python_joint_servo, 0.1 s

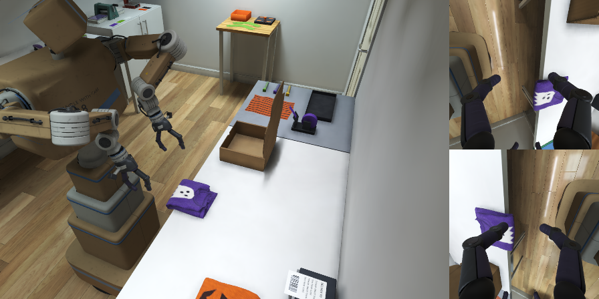R joints 101 2 -117 121 -72 -25 26, 350 -107 106, 38 2 -93, -93 -4 -38, 55, tips 0 -36 146, 0 35 146. L joints 108 3 -127 130 -63 -27 34, 338 153 105, 38 1 -93, 92 5 38, 84, tips 0 51 146, 0 -50 146. Torso joints 517. Base. Camera 939 -693 947, -29 71 -64, 92 39 0
right.servo_j([1.762, 0.034, -2.036, 2.115, -1.255, -0.434, 0.445])
right.gripper.move(0.055)
right.move_thumb(0.000, -0.036, 0.146)
right.move_index(0.000, 0.035, 0.146)
left.servo_j([1.884, 0.057, -2.221, 2.262, -1.106, -0.472, 0.602])
left.gripper.move(0.084)
left.move_thumb(0.000, 0.051, 0.146)
left.move_index(0.000, -0.050, 0.146)
torso.move(0.517)
base.move(0.000, 0.000, 0.000)

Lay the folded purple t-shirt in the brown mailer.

right.servo_j([1.754, 0.050, -2.056, 2.127, -1.242, -0.492, 0.412])
right.move_index(0.000, 0.036, 0.146)
left.servo_j([1.874, 0.055, -2.234, 2.264, -1.105, -0.527, 0.578])
left.gripper.move(0.060)
left.move_thumb(0.000, 0.040, 0.146)
left.move_index(0.000, -0.037, 0.146)
